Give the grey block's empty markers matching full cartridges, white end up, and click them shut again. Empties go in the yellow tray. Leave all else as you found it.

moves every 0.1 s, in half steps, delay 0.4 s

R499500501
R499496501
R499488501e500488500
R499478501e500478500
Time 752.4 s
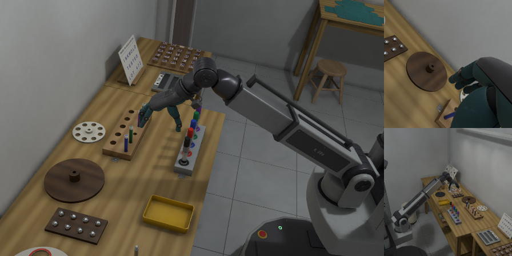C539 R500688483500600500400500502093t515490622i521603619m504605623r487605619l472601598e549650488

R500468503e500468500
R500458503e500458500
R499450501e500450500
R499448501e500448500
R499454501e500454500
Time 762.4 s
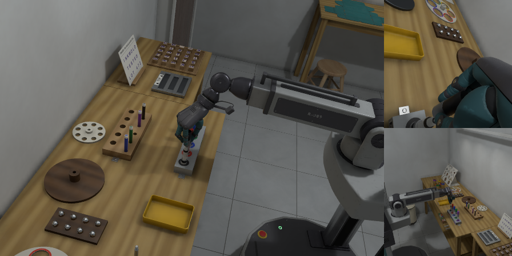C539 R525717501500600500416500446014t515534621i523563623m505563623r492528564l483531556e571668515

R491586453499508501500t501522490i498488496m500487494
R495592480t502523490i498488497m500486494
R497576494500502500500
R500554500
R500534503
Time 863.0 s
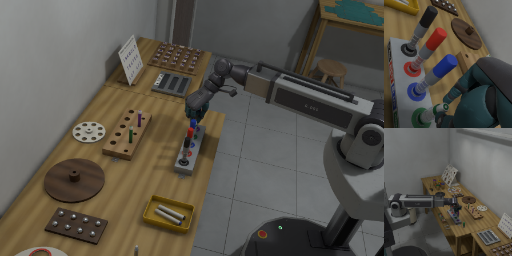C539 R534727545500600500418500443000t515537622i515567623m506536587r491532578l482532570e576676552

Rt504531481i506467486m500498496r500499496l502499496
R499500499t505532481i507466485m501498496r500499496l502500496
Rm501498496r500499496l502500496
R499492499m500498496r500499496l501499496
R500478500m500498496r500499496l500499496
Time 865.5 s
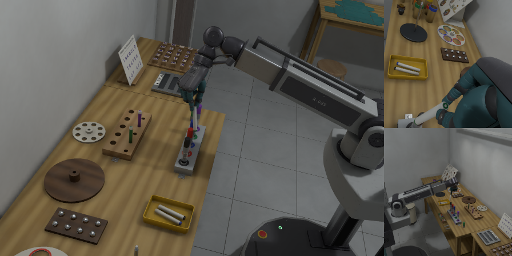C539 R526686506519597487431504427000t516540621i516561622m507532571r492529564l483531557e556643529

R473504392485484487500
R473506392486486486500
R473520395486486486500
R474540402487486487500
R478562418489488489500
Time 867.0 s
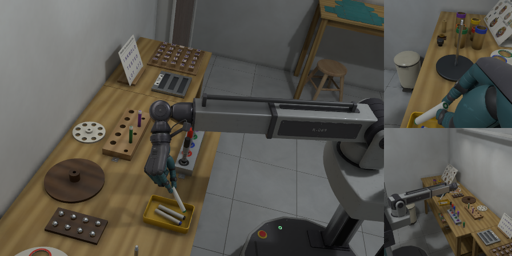C539 R514721450549584475454500411000t516540621i516561622m507532571r492529564l483531557e524680490

hold
hold
R499498501
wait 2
R504508496503500506500
R509518489508500514500t503525487i505473490m500500499l501500500
R513524485511500520500t502520491i503479493
R513526485510500521500t502516493i503483495
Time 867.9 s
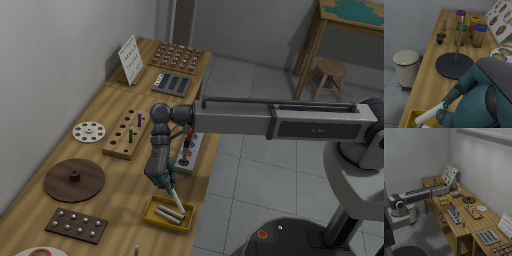C539 R514721450548584475454500411000t516540621i516561622m507532571r492529564l483531557e525680490

R510528487507500516500t502513495i503486496
R503528494506500509500t502511496i502488497
R490524504501500504500t501510496i501490497
R481520510t501509497i500491498
R476518515i501492498
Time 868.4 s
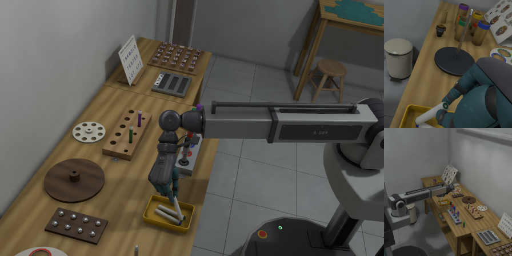C539 R517728446535592482454500411000t515539622i516562622m507533570r492529564l483531556e533681484

R474518517t501508497
R474520514i501493498
R477522511t501507497r500500499l501500501
R480524511m500500501l501500502
R481526512i501493499
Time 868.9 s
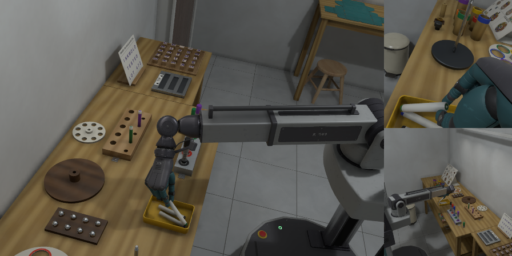C539 R512734449533593482454500411000t515539622i516562622m507533570r492529564l483531556e530686486

R483528511r499501500
R486530508m500500501l500500502
R487530507
R490526507t500505498i500496499r500500499
R496516504t500502500i500499500r500500499l501500500
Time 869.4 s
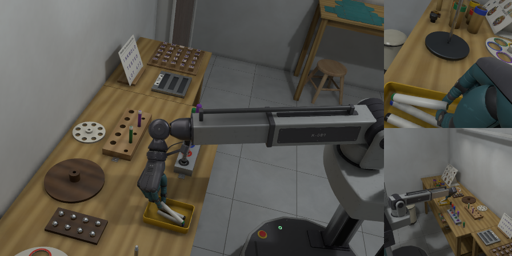C539 R507741451533593482454500411000t516539622i516562622m507532571r492529564l483531557e524692488

Rt500500499i500501500m500500499
Rt500499500i500501500
R499498501i500501500
Rt500499500i500501500
R499500501t500497500i499503501
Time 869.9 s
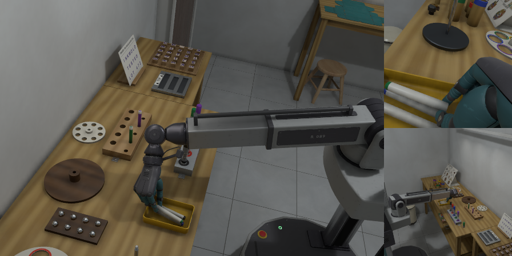C539 R505746452533593482454500411000t515538622i516562622m507533571r492529565l483531557e522697489

Rt500492500i499506501m500500504r500500503l500500503
Ri500505500m500500507r500501505l500499506
Ri500502500m500502511r500501506l500501509
Rr499501506l500501505
Rt500499500m499502506r499502504l500501503
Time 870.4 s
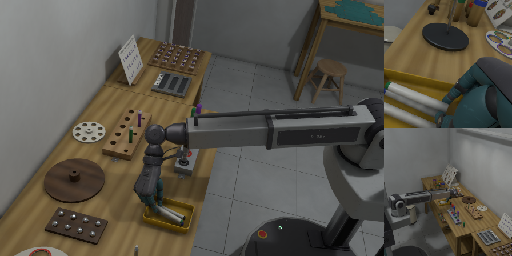C539 R505746452533593482454500411000t515534622i515566623m507533572r492529566l483531558e522697489

R499496501i500499500r499501503l500501502
R499474501m500501503r500501503l500501502
R499448504t500496500i500503500m500501503l500501502
R491434525503504503500t500494500i500505500m500501503r500500502l500500505
R481432552506510506500l500500504
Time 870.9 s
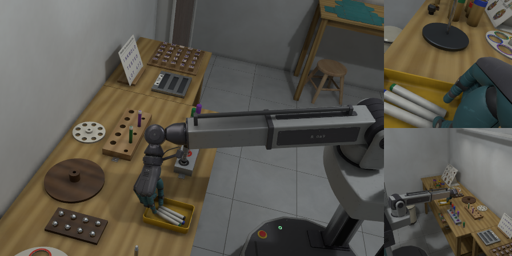C539 R505746452533593482454500411007t515529622i515567623m506535583r491531575l482532565e522697489

R472450577507514507500
R465472596508516509500
R462482601510518510500
R463484600511518511500
R462484601511518511500
